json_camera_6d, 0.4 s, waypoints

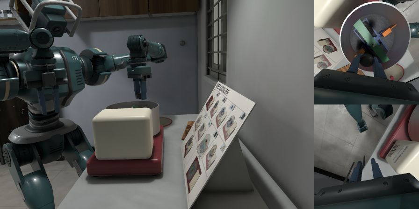R -324 15 737, 5 98 22, 80 -17 58, 26. L -66 -34 983, 6 98 20, -58 -13 81, 35. Base. Camera 379, -5 -98 -20
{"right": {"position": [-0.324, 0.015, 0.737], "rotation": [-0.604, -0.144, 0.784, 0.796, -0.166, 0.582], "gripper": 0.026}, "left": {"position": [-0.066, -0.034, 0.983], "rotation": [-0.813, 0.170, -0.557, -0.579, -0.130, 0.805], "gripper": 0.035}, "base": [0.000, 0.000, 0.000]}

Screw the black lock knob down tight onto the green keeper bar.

{"right": {"position": [-0.324, 0.015, 0.737], "rotation": [-0.604, -0.144, 0.784, 0.796, -0.167, 0.582], "gripper": 0.026}, "left": {"position": [-0.102, -0.018, 0.979], "rotation": [-0.685, 0.182, -0.706, -0.727, -0.101, 0.679], "gripper": 0.021}, "base": [0.000, 0.000, 0.000]}
